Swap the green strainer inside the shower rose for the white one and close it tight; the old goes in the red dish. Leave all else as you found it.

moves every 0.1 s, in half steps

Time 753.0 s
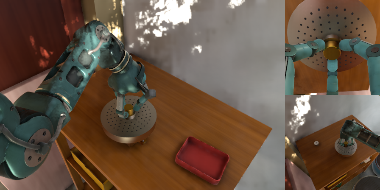C543 R492622363500600500401500488029t500477651i519511651m480512651e458568297

R501500502499590498500
R501500502500588500500
R500500500500588500500m500500499
R500498500498582501500
R501498502498550501500
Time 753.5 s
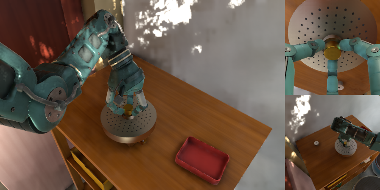C543 R492622363500600500424500565030t500477651i519511651m479512651e462561311

R501500502500518500500
R500500500
Rm500500501
R500500500500498500500t500500501i502501501m499501502
R500500500500496500500t500502501m501499502
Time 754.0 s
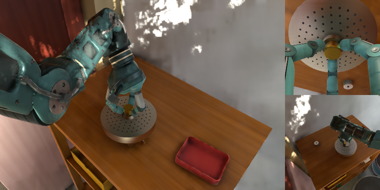C543 R492622363500600500430500571030t500477651i520511651m479512651e462560312

R500500500500492500500m502499501
R500500500500488500500t500504500m504498500
R500500500500480500500t500501500i499500500m501499499
R498500501501452502500t500504498i493496497m507496497
R498500501501424502500t500506497i491495496m509495495
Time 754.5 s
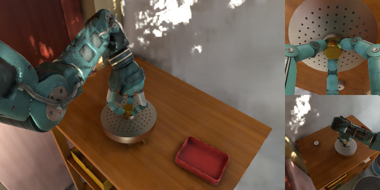C543 R493622363500600500416500554028t500479652i520512652m481511652e461562309

R499500498500414500500i491495496m509495496
R499500498500412500500t500508497i491495496m510494495
R499500498500412500500t500509496i489494495m512493494
R499500498502412499500t500511495i488493494m514492493
R499500498502412499500t500512495i486492493m515491492
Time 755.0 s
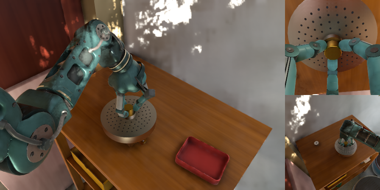C543 R492622364500600500403500474025t500480651i518511651m482510652e458568296

R499498498500412500500t500513494i484491492m517490491
R500498497501410502500m517490491
R500500497501416502500
R500498497502450499500
R500498497502482499500
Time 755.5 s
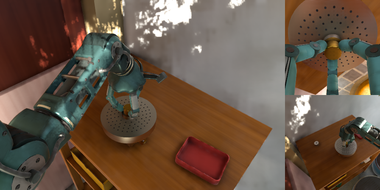C543 R492622364501600500445500417024t500480651i518510651m482510652e458570288

hold
hold
R500498497500504503500t500510496i488493495m513492494
R500498497500508503500t500503498i496498498m504497498
R500498497500514500500t500499500i501500500m499500500
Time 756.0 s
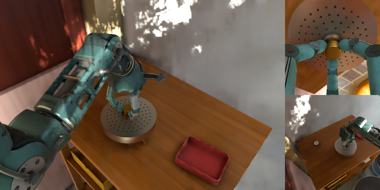C543 R492622364500600500444500417025t500480652i518511651m482510652e458570288

R500498497500522500500t500499500
R500500497500548500500t500499500i502501500m499501500
R499500498498574501500t500498500i502501500m499501500
R500500500498586501500i501501500
R500500503500588500500m499501499
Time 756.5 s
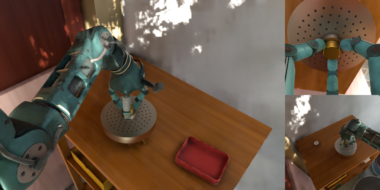C543 R492622363499600500410499456031t500476652i521512651m479512652e458569293

R500500503500588500500
R501500502500588500500
R500500500499588498500t500499500i501501500m499501500
R498500501499588498500t500498500i502501501m499501501
R498500501500588500500
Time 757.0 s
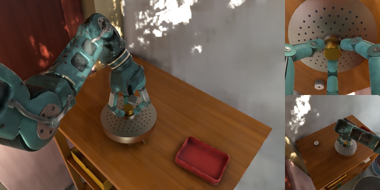C543 R492622363500600500407500538033t500475652i521512652m478513652e460564306

R501498502498582501500
R501498502498552501500
R502500499500518500500t500499500
hold
hold
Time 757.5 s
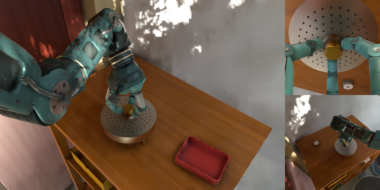C543 R493622363500600500430500571036t500474652i522513652m478513652e462560312

R498498501500496500500t500502500i498499500m502499500
R500500503500492500500t500504500i496498500m504498500
R501500502500488500500
R500500500500480500500t500504500i496498500m504498500
R500500500501452502500t500504500i499500500m504498500
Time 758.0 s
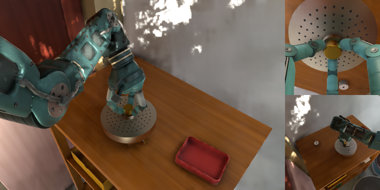C543 R492622364500600500423500564028t500477652i520511653m481511652e462561311

R499500498501424502500m501500500
R499500498500414500500t500504498i493496497m506496497
R499500498500412500500t500509496i485491493m514492493
R500500500502412499500t500514493i480488489m520489488
R500500500502412499500m519489489
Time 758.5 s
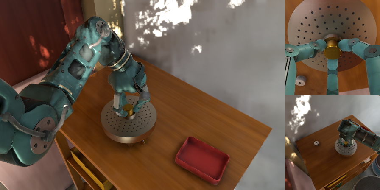C543 R492622363499600500400499499025t500479652i518510652m482510652e458567298

R500500500502412499500t500513494i482490490
R500498500500412500500
R500498497500410500500
R502500499502416499500
R500498500502448499500
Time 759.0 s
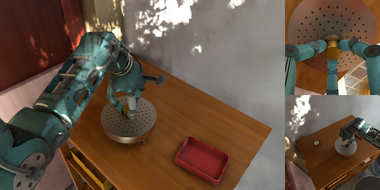C543 R492622364500600500439500420024t500480651i518510652m482510652e458570288

hold
Rt500510495i485491492m515491492
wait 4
Rt500508497i488493494m513493494
hold
hold
R502498499500502500500t500504498i494496497m507496497
